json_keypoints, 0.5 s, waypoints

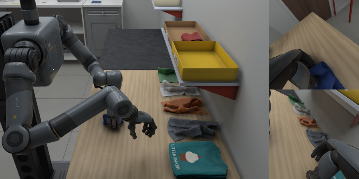R 512 -297 117, 0 0 -100, 82 57 0, 37, tips 17 20 123, 26 74 124, 6 74 124, -15 74 121. L 381 -92 24, -2 31 -95, -5 95 31, 18, tips 18 -34 120, 25 -66 122, 6 -72 123, -15 -73 121. Base. Camera 476 -1062 782, 1 86 -51, 100 -1 0
{"right": {"points": [511.7, -296.2, 236.5, 488.7, -313.0, 116.5, 535.6, -280.3, 116.5], "thumb": [16.7, 20.1, 123.4], "index": [26.0, 73.7, 124.4], "middle": [5.6, 73.8, 124.4], "ring": [-15.0, 73.8, 121.5]}, "left": {"points": [383.5, -128.9, 138.2, 380.1, -73.9, 29.9, 381.9, -110.2, 18.1], "thumb": [17.6, -34.0, 120.1], "index": [25.3, -65.8, 122.5], "middle": [5.6, -71.8, 123.0], "ring": [-14.9, -73.2, 121.2]}, "base": [0.0, 0.0, 0.000]}

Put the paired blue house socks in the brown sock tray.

{"right": {"points": [512.0, -296.6, 236.2, 488.9, -313.5, 116.2, 536.0, -280.7, 116.3], "thumb": [16.9, 20.6, 123.4], "index": [25.9, 73.8, 124.3], "ring": [-14.9, 73.9, 121.4]}, "left": {"points": [383.5, -125.1, 134.9, 379.8, -70.1, 26.6, 381.6, -106.4, 14.8], "thumb": [17.5, -30.7, 122.5], "index": [25.2, -66.3, 123.8], "middle": [5.6, -67.9, 124.1], "ring": [-13.9, -66.2, 121.2]}}
